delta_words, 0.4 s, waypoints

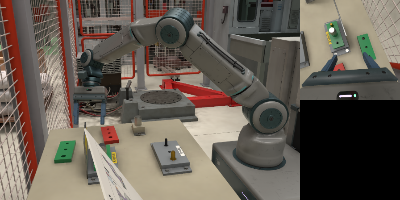R -216 382 906, -2 87 -50, -100 1 5, 82. Base. Camera 483, 0 32 95, 100 1 0

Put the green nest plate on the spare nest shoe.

R left 79 down 26 near 36 ccw 11 tipleft 1 B500500500
